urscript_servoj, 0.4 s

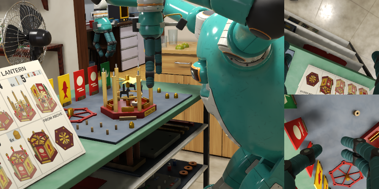R joints 118 90 -78 94 109 -98 -106, 499 -364 201, -6 4 -100, -74 67 7, 30, tips 0 -24 145, 12 23 147, -12 23 147. L joints 141 115 -84 129 -61 105 131, 327 354 254, 0 1 -100, 11 99 1, 126, tips 0 75 145, 12 -74 147, -12 -74 147. Torso joints 384. Base. Camera 355 1257 445, 0 -97 -26, -100 1 -4
servoj([2.0605, 1.5787, -1.3672, 1.6443, 1.9075, -1.7070, -1.8575]) # right
rq_move(195) # right
set_thumb([0.000, -0.024, 0.145]) # right
set_index([0.012, 0.023, 0.147]) # right
set_middle([-0.012, 0.023, 0.147]) # right
servoj([2.4571, 2.0010, -1.4707, 2.2509, -1.0566, 1.8311, 2.2866]) # left
rq_move(0) # left
set_thumb([0.000, 0.075, 0.145]) # left
set_index([0.012, -0.074, 0.147]) # left
set_middle([-0.012, -0.074, 0.147]) # left
set_torso([0.384])
set_base([0.000, 0.000, 0.0000])

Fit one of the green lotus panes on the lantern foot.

servoj([2.0123, 1.6245, -1.4169, 1.4219, 1.8589, -1.6984, -2.2785]) # right
servoj([2.4605, 2.0002, -1.4672, 2.2495, -1.0537, 1.8360, 2.2886]) # left
set_torso([0.383])
set_base([0.000, 0.000, -0.0002])
